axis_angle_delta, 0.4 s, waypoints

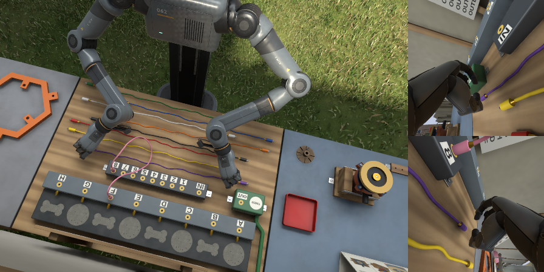R 554 -291 40, 5 -64 -76, 98 -13 18, 11, tips 17 27 107, 26 66 109, 6 43 75, -13 40 66. L 533 329 52, 2 57 -82, -96 -21 -17, 10, tips 17 -27 107, 26 -65 108, 6 -43 75, -13 -40 67. Base. Camera 877 175 1236, -38 0 -92, -22 97 9

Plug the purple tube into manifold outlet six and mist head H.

right position: -0.1 0.3 -3.6; rotation: -0.99 -0.03 0.13 9.0; gripper: 1.2; thumb: 0.0 0.0 0.0; index: 0.0 0.0 0.0; middle: 0.0 0.0 0.0; ring: 0.0 0.1 -0.1
left position: 0.0 0.0 0.0; gripper: 1.1; thumb: 0.0 0.0 0.0; index: 0.0 0.0 0.0; middle: 0.0 0.0 0.0; ring: 0.0 0.0 0.0
base: 0.0 0.0 0.0
